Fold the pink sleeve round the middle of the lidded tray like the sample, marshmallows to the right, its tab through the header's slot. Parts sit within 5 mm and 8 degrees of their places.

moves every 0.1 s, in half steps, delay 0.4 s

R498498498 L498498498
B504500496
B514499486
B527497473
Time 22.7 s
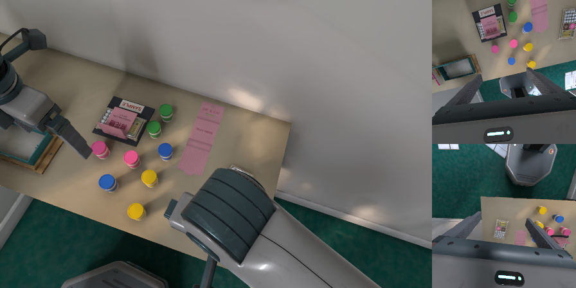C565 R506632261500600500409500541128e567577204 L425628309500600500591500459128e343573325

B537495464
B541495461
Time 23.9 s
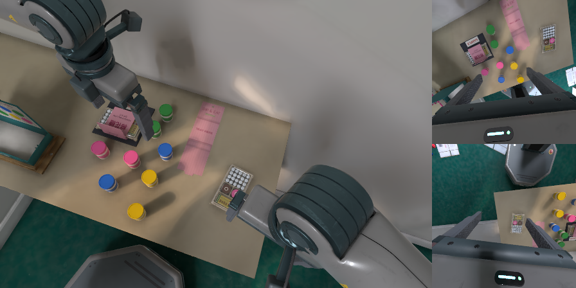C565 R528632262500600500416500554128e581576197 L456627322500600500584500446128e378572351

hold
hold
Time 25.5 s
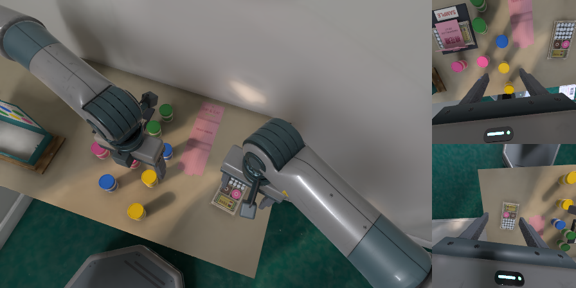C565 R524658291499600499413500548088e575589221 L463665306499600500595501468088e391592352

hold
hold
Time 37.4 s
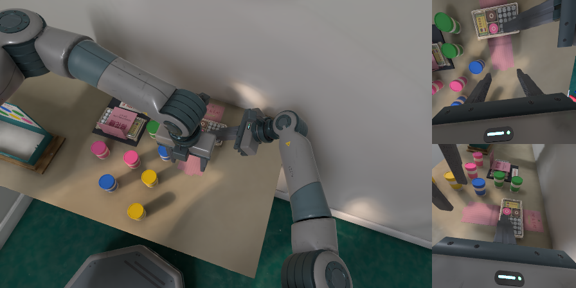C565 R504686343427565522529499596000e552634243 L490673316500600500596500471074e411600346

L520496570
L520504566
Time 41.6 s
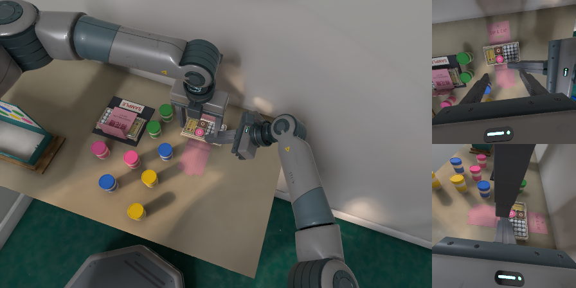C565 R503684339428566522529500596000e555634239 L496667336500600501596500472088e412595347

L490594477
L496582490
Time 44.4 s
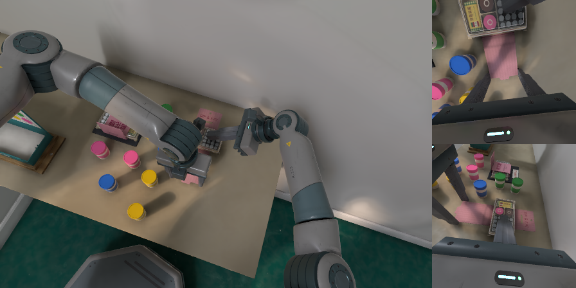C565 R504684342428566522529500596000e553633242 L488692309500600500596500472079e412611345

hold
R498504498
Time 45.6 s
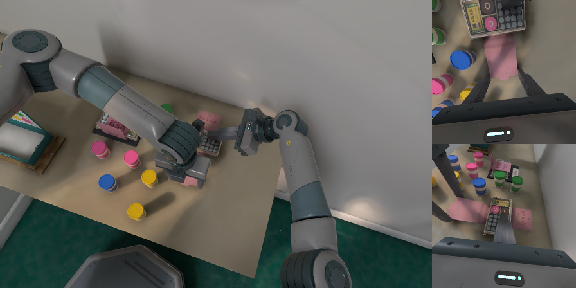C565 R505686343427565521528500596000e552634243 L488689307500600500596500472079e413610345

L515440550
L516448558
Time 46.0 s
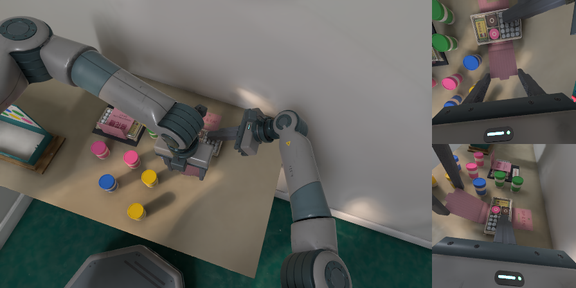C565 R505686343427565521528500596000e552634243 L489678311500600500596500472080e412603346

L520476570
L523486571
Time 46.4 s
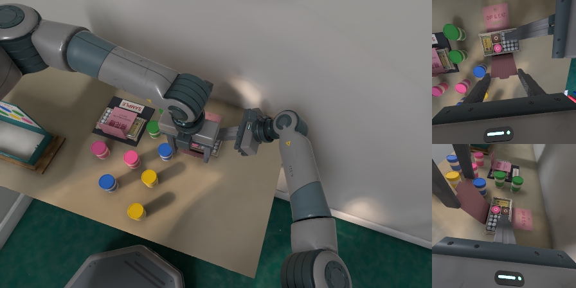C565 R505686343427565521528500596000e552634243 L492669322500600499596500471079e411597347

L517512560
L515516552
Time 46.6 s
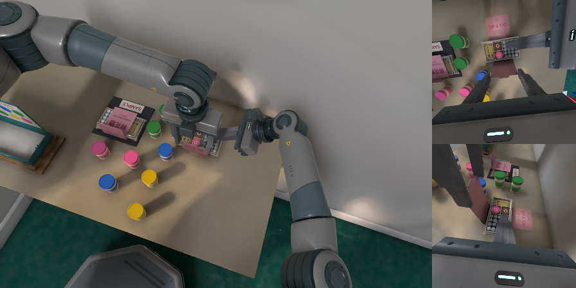C565 R505686343427565521528500596000e552634243 L494667328500600499596500471079e411596347

R502496498 L511518543
R506488497 L510518535
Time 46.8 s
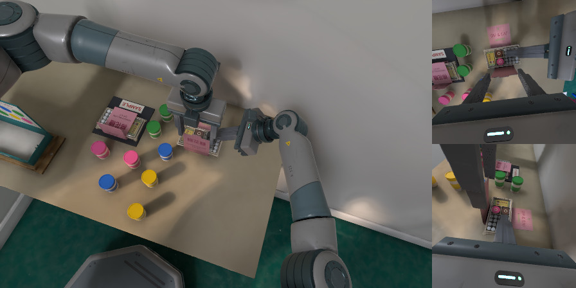C565 R505686343427565521528500596000e552634243 L496667334500600499596500471079e412596347

R521480492 L509518529
R534476484 L508520525
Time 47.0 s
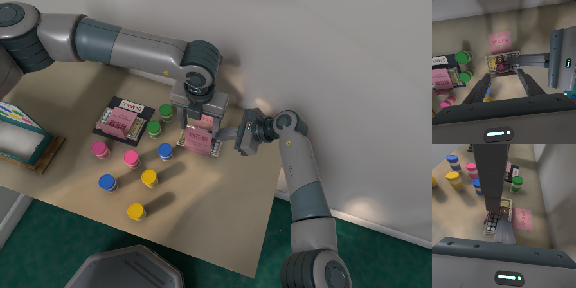C565 R505686343427565521528500596000e552634243 L497668339500600499596500471079e412596346

R534476476 L506522523
R523478472 L506524521
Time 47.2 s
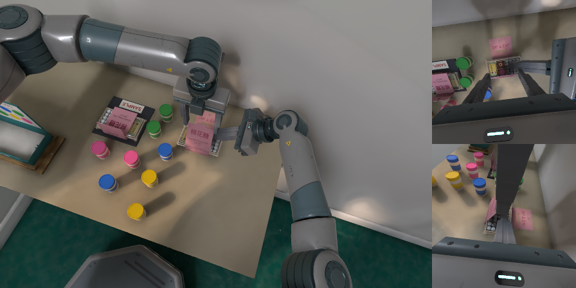C565 R505686342427565521528500596000e552634243 L498670343500600499596500471079e413597346

R504478475 L503528520
R488480478 L503532520
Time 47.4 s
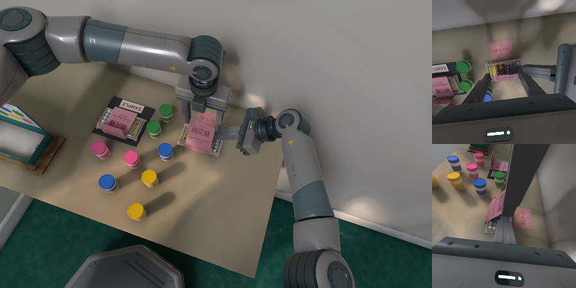C565 R507684342428566521528500596000e553633243 L499672346500600499596500472079e414598346

R470490489 L503536518
R464502500 L502538514
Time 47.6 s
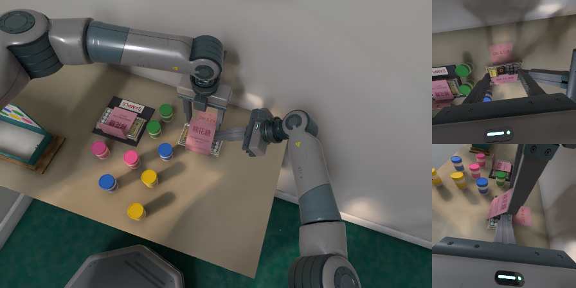C565 R510682340428566521528500596000e555632241 L500674348500600500596500472079e415599345

R461512509 L502538510
R467518510 L501534506502500500500
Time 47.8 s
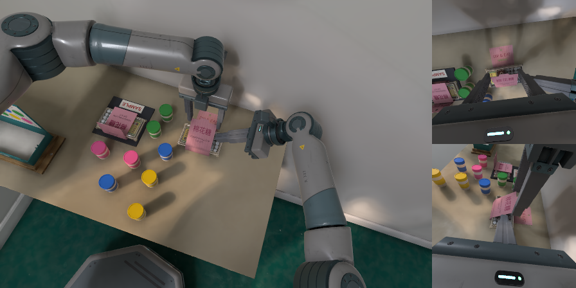C565 R510680338428566521528500596000e557631239 L500676350500600500596500472079e415600345

R479520506 L501528504
R488518502 L498520502
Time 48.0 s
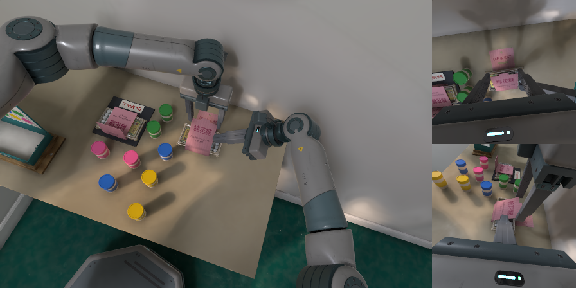C565 R509679337428566522528500596000e558631237 L501679351500600500596500472079e416602344

L498512500
R498504498
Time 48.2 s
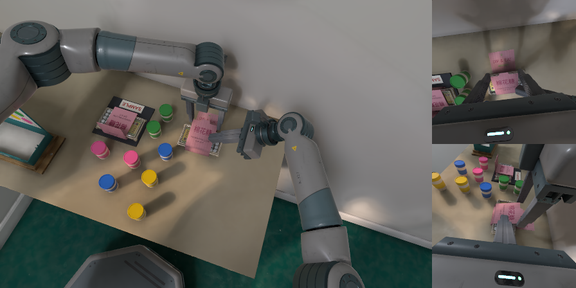C565 R505681338428566521528500596000e557632238 L501683353500600500596500472079e417604344

hold
hold
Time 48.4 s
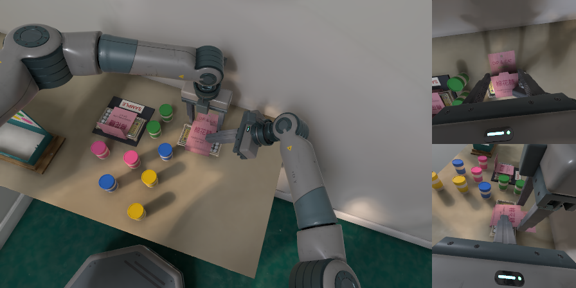C565 R503682339428566521528500596000e556633239 L501685353500600500596500472079e417605344

hold
R500502498 L498498498500500500509
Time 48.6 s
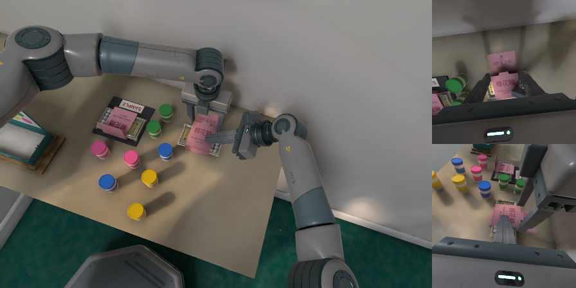C565 R503684339428566521528500596000e555634239 L501687353500600500596500472079e417606343

R500506498 L498498502
R498510498 L502496514
R498512498 L509496531
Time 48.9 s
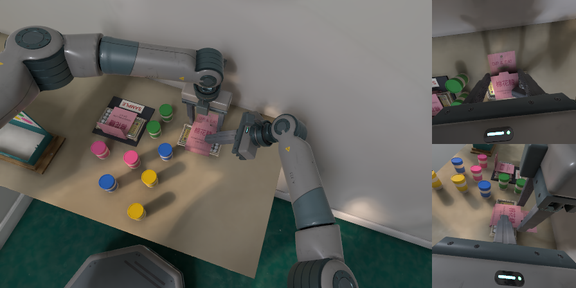C565 R503684339428566521528500596000e555634239 L501687353500600500596500472079e417606343

L517502552
L519514564
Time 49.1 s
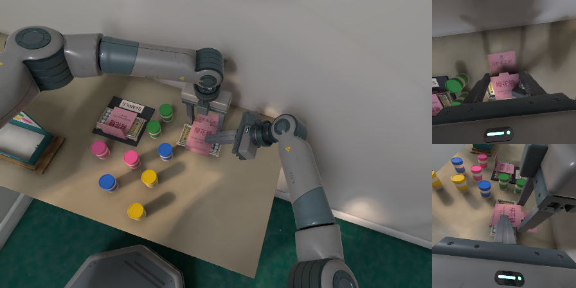C565 R503684339428566521528500596000e555634239 L501687353500600500596500472088e417606343

L518526556
L511532539
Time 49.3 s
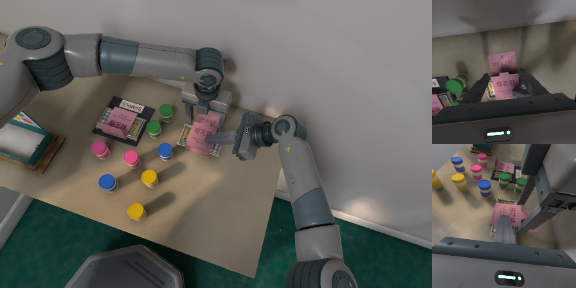C565 R503685339428566521528500596000e555635239 L501687354500600500596500472088e417606343

R498506498 L505526517
L499518506
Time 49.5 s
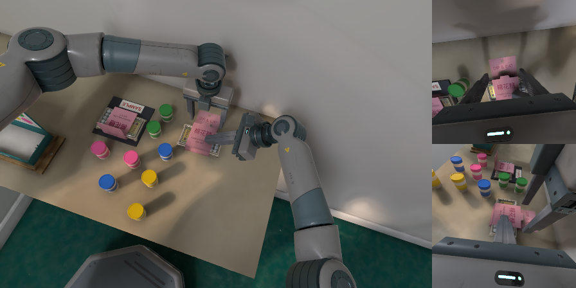C565 R503685339427565521528500596000e555635239 L503687358500600500596500472088e420606342

hold
hold
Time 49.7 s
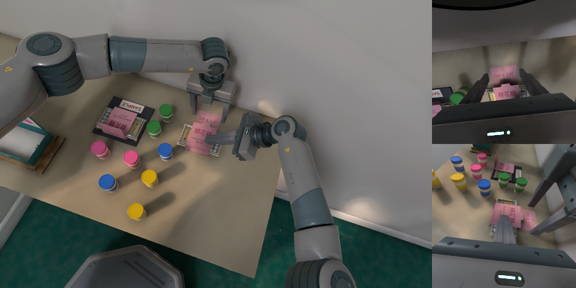C565 R503685339427565522528500596000e555635239 L504689364500600499596500472088e424608340

hold
hold
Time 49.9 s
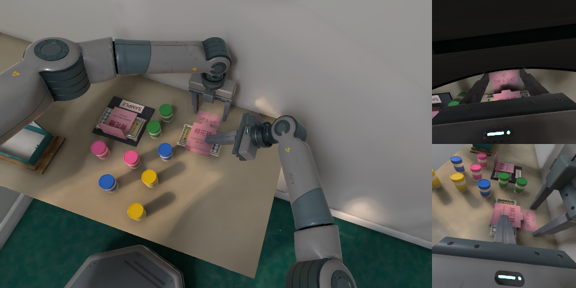C565 R503685339427565522528500596000e555635239 L505692366500600499596500472088e425609339

L498500500500500500497
hold
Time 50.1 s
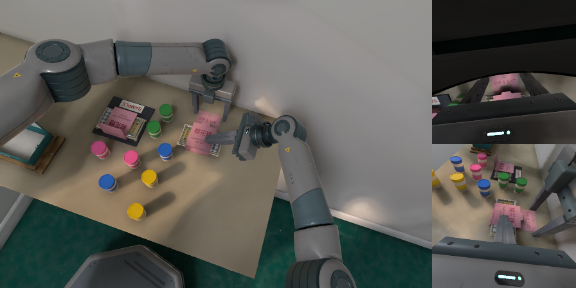C565 R503685339427565522528500596000e555635239 L505692366500600500596500472088e426610339

L498500498500500500497
hold
L498500498500500500497
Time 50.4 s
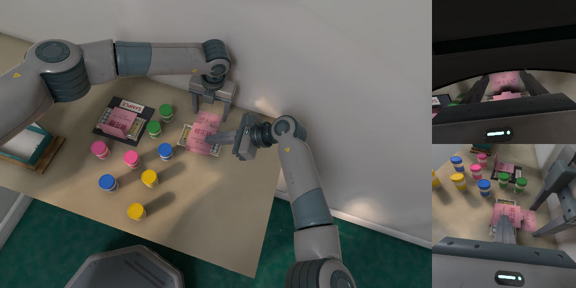C565 R503685339427565522528500596000e554635239 L505692366500600500596500472088e426610339

hold
L498500498500500500497
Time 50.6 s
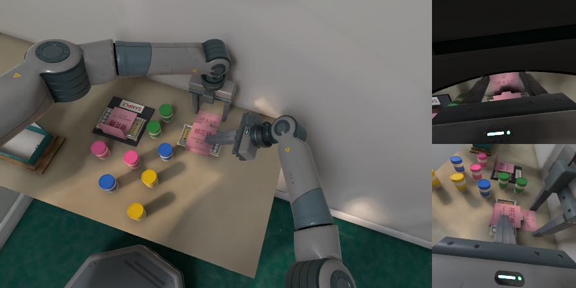C565 R503685339427565522528500596000e554635239 L505692366500600500596500472085e426610339

hold
hold
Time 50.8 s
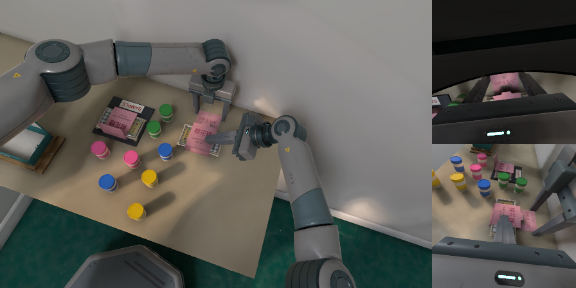C565 R503685339427565522528500596000e554635239 L505692366500600500596500472082e426610339

hold
L498494498
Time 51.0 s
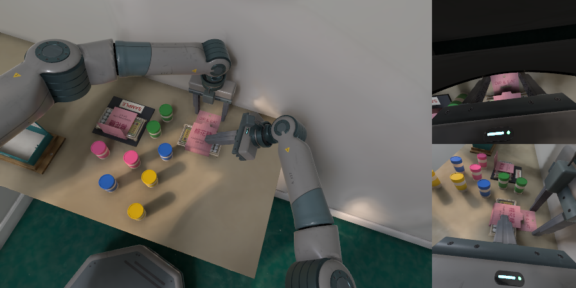C565 R503685339427565522528500596000e554635239 L505692366500600500596500472079e426610339

L500486498
L499474496
L497464492
L496458487500498500500
R497506494 L493458483
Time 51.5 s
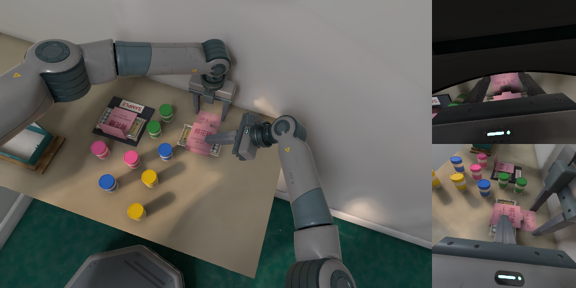C565 R503685339427565522528500596000e554635239 L505692366500600500596500472079e425610339

R497506492 L492458479
L492462475
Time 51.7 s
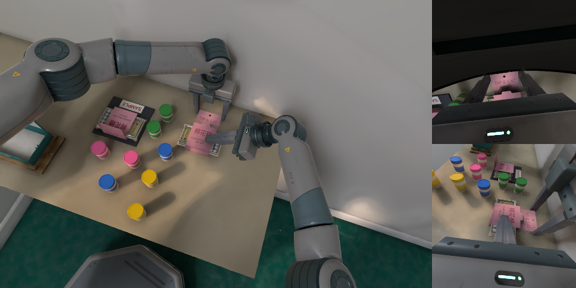C565 R503685339427565522528500596000e555635239 L505691366500600500596500471080e425609339

R499506492 L492468475
R497506492 L492470475
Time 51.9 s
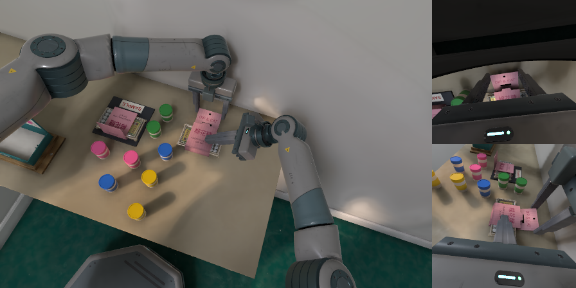C565 R503685339427565522528500596000e555635239 L505689366500600500596500471080e424607340

R497506492 L492474475
R497506492 L492478475
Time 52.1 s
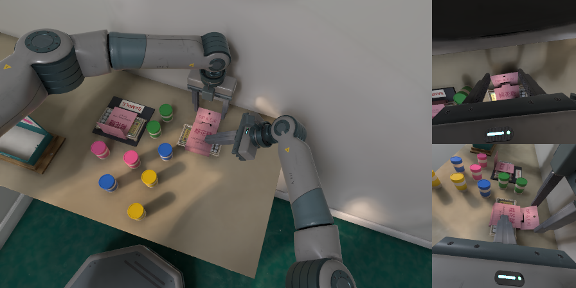C565 R503685339427565522528500596000e555635239 L504684364500600500596500472080e423605341

R497508492 L491482473
L491486473
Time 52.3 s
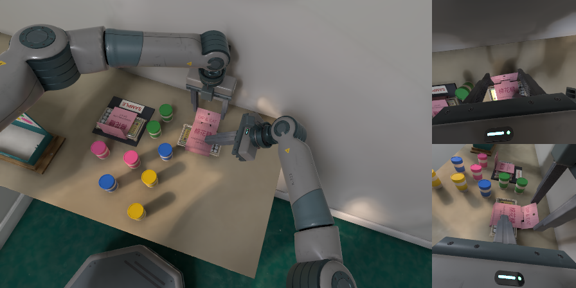C565 R503685338427565522528500596000e555635239 L504682361500600501596500472080e421604342

R497508494 L491486473
R497508494 L491490471
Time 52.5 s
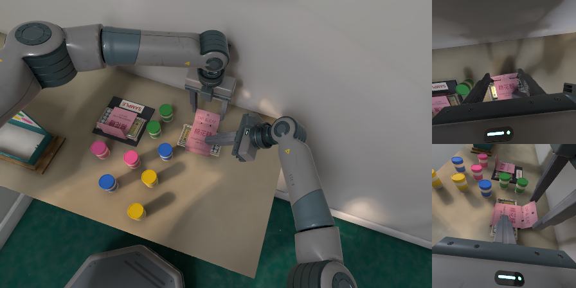C565 R503685338427565522528500596000e555635238 L503680359500600501596500472080e420602343

L491492471
L491494473
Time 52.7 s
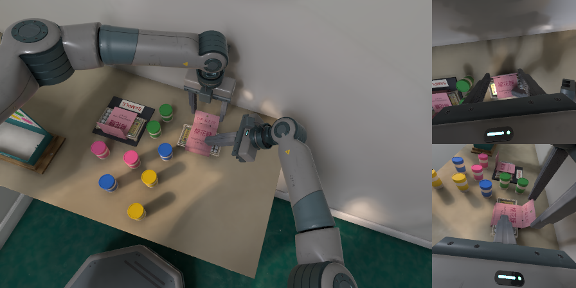C565 R503685338427565522528500596000e555635238 L503678357500600501596501472080e419602343

L492494479
L495494483
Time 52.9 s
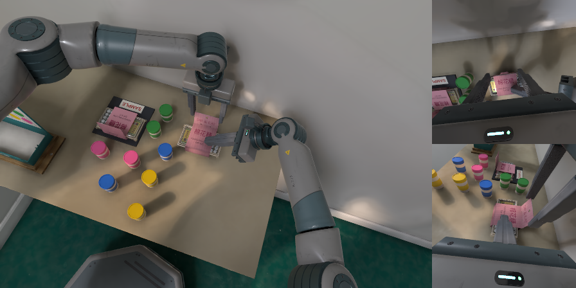C565 R503685337427565522528500596000e556635238 L502677355500600501596500473079e418601344

hold
hold
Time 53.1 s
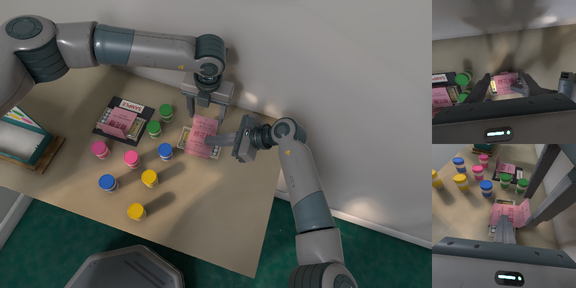C565 R503685337427565522528500596000e556635238 L501677353500600501596500473079e417601344

hold
hold
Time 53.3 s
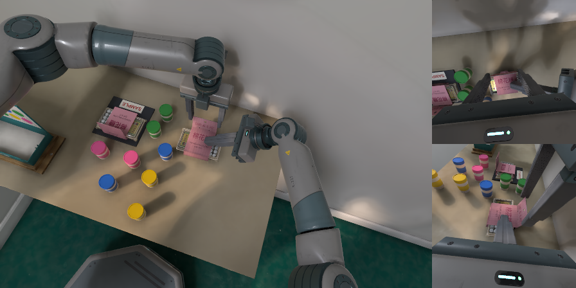C565 R503685337427565522528500596000e556635238 L501677351500600501596500473079e416601345

L497496494500498498500
L494498491500494498500
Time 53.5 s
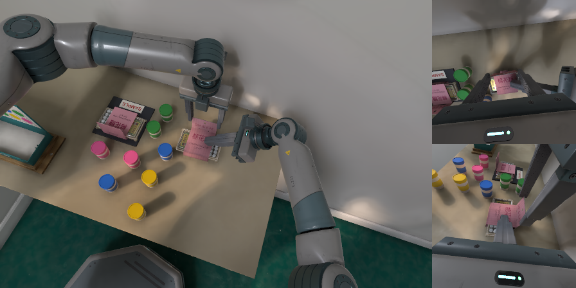C565 R503685337427565522528500596000e556635237 L501677350500600501596500473079e416601345

L494498487
L496496487
hold
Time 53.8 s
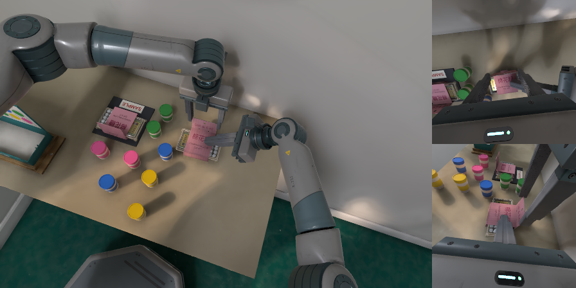C565 R503685337427565522528500596000e556635237 L501677350500600501596501473079e416601345

hold
hold
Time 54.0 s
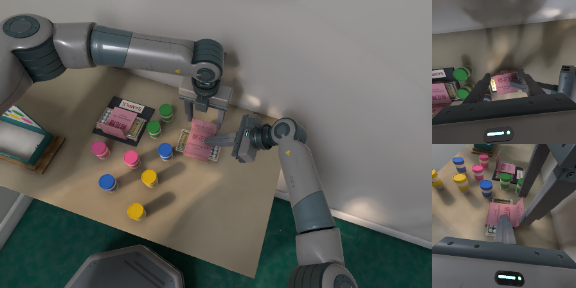C565 R503685337427565522528500596000e556635237 L500677350500600501597500474079e415601345

R492508489500494498500
R486506480500488498513
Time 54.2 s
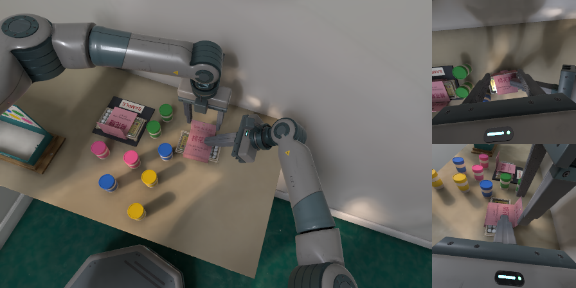C565 R503685337427565522528500596000e556635237 L500677348500600501597500475079e415601345

R479508471
R476508466498494498522
R475508464500498498500 L498496498
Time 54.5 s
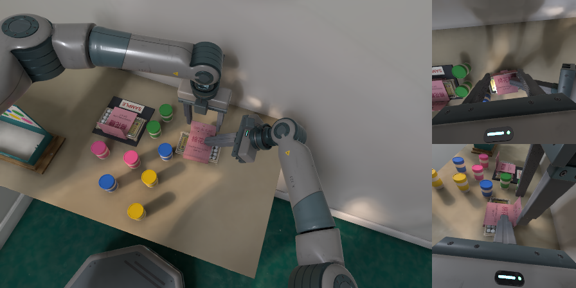C565 R503685337427565522528500596000e556635237 L500677348500600501597500475079e415601345

R476508466502498498517
R479510473510500496500
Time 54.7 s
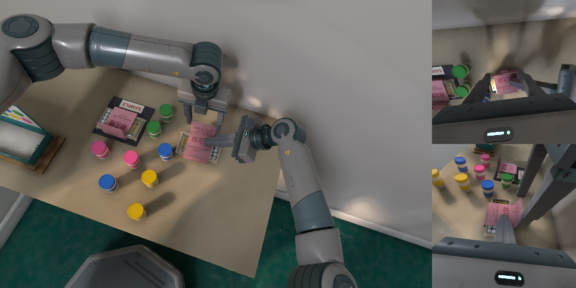C565 R502685336427565520526499597006e556636238 L500677348500600500597500475079e415601345

R485514482517500493510
R492516487525500492500
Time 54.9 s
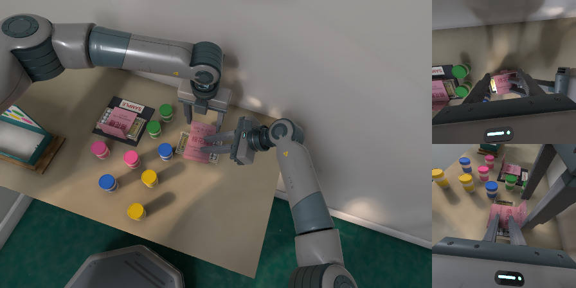C565 R500685334426565518523500597028e556636237 L500677348500600500597500475079e415601345

R495514493529500491500
R497514494527500491500
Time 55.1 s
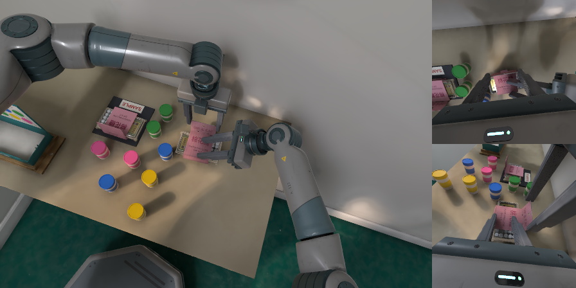C565 R498685331426565518523499597045e557637234 L500677348501600500597500475079e415601345

R495512495521500494500
R497510494511500496500
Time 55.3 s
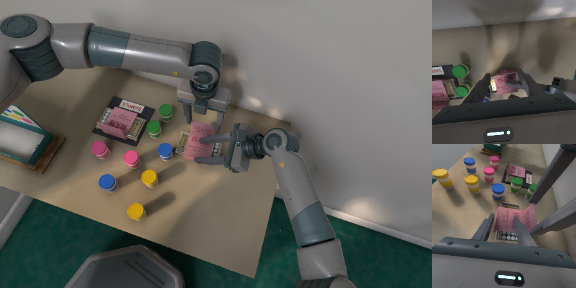C565 R497685329427565521523494597055e559638231 L500677348501600500597499475079e414601345

hold
R497508496500498498500
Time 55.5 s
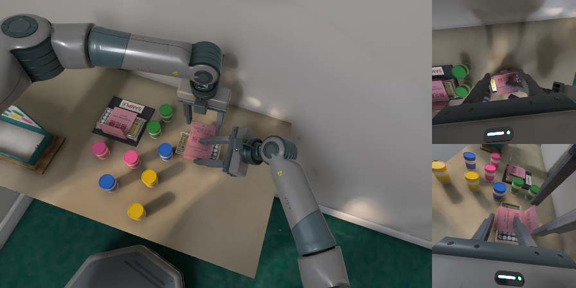C565 R497686329429565527523485596056e560640227 L500677348501600500597500475079e414601345

hold
hold
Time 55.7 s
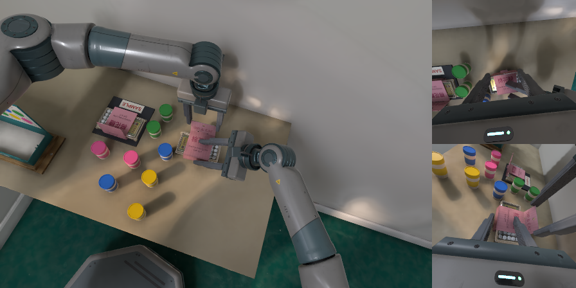C565 R496687329430563532523477595056e561641224 L500677348500600500597500475079e414601345

hold
R498506500
